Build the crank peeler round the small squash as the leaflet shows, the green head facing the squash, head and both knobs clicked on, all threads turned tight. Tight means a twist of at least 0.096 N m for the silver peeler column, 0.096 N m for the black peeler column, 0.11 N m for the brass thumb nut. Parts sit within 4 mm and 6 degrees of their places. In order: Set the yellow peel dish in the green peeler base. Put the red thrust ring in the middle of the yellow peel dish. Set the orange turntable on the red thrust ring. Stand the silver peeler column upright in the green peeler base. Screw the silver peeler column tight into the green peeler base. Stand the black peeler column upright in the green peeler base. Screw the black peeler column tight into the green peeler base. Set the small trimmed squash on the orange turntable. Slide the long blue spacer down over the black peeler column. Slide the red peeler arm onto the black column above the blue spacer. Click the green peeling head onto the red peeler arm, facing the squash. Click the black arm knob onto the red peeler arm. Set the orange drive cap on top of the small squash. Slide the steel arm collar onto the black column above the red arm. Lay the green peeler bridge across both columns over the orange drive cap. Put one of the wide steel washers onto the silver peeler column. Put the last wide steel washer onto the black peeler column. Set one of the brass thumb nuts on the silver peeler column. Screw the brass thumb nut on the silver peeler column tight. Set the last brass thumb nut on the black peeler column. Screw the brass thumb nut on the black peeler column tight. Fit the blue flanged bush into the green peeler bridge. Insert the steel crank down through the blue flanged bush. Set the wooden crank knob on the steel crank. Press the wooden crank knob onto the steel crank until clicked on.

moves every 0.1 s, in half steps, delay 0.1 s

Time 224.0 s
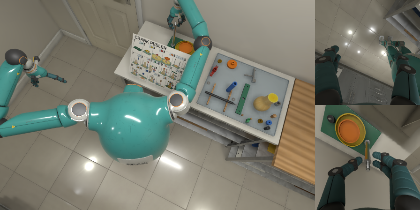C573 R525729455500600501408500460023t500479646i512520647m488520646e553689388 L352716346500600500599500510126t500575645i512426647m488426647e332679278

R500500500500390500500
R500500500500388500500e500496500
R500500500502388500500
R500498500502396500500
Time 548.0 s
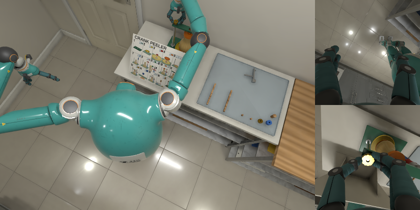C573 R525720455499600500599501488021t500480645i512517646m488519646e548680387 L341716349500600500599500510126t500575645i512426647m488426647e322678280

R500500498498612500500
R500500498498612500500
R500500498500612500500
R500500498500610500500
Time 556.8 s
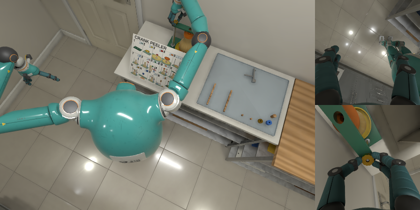C573 R525721455500600501413500451020t500480645i512517646m488517646e549678386 L341716349500600500599500510126t500575645i512426647m488426647e322678280

R498500500498610500500
R500500500500612500500
R500500500500610500500
R500500500500586500500
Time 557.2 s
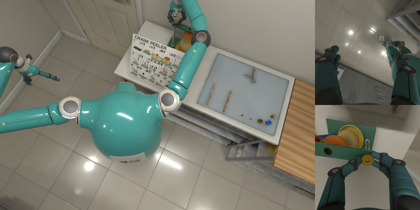C573 R525721455501600500405501531020t500480645i512517646m488517646e548676385 L341716349500600500599500510126t500575645i512426647m488426647e322678280

R498500500500542500500
hold
hold
Rt500511496i500491497m500492497
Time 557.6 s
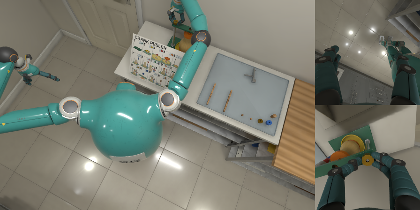C573 R525721455501600500424500565020t500480645i512517646m488517646e548676385 L341716349500600500599500510126t500575645i512426647m488426647e322678280

R500500500500500500500t500504499i500497499m500497499
Rt500499500i500501500m500501500
R500500500500494500500t500498500i500502500m500502500
R500500500500456500500t500497500i500503500m500503500
R500500500500414500500t500496500i500504500m500504500
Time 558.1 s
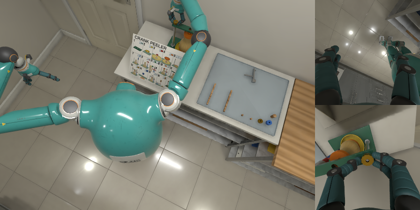C573 R525721455501600501420500560025t500477645i512518646m488519646e548676385 L341716349500600500599500510126t500575645i512426647m488426647e322678280

R500500500500392500500t500495500i500507500m500506500
R500500500502390500500m500506500
R500500500502390500500t500499500
R500500500500390500500i500502500
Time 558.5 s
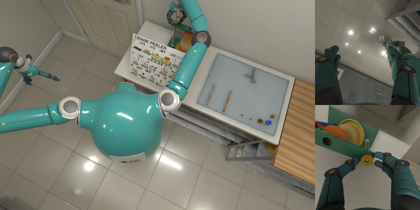C573 R525721455500600501401500486036t500472646i512525646m488525646e549677385 L341716349500600500599500510126t500575645i512426647m488426647e322678280

R500502500500388500500
R500500500502390500500i500501500
R502500500502390500500
R502500500502388500500
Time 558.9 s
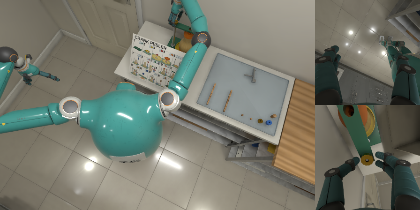C573 R525721455499600501443500418037t500473646i512526646m488526646e549678386 L341716349500600500599500510126t500575645i512426647m488426647e322678280

R500500500502388500500
R500500502502388500500
R500500502502388498500e496496502
R500500500500390498500
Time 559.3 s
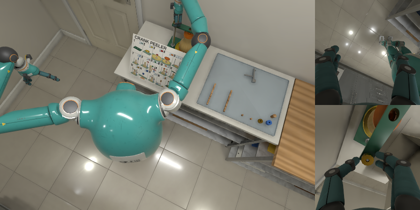C573 R525721455499600501524501403037t500473646i512526647m488526646e549680386 L341716349500600500599500510126t500575645i512426647m488426647e322678280

R500498498500390500500
R500500500500388500500
R500500500502390500500
R498500500502390500500
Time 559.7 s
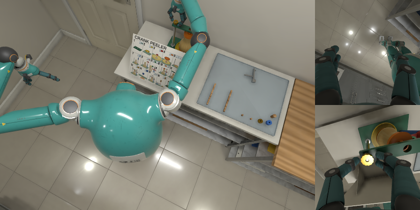C573 R525721455499600499588500452037t500473646i512526647m488526646e548680387 L341716349500600500599500510126t500575645i512426647m488426647e322678280

R500500500502388500500
R500500500500388500500
R500502500500388500500
R498502500500388500500
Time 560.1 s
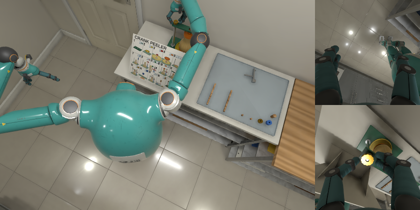C573 R525721455500600499594501533037t500473646i512526647m488526646e548681387 L341716349500600500599500510126t500575645i512426647m488426647e322678280

R500500500502390500500
R500498500502390500500
R502500500502390500500
R500500500500396500500
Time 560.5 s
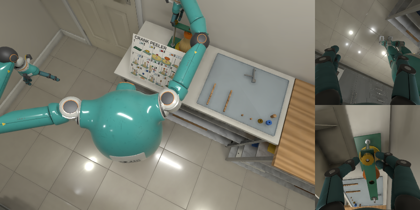C573 R525721455500600500540500592037t500473646i512526647m488526646e548681387 L341716349500600500599500510126t500575645i512426647m488426647e322678280

R500500500500434500500
hold
R500500500500496500500
hold
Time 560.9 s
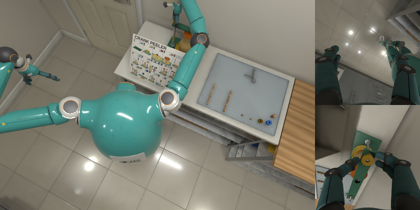C573 R525721455500600500501500600037t500473646i512526647m488526646e548682387 L341716349500600500599500510126t500575645i512426647m488426647e322678280

hold
Rt500504500i500496500m500497501
Rt500505500i500495500m500496501
Rt500505500m500496500
Rt500505500i500495500m500495500
Rt500505500i500495500m500494500
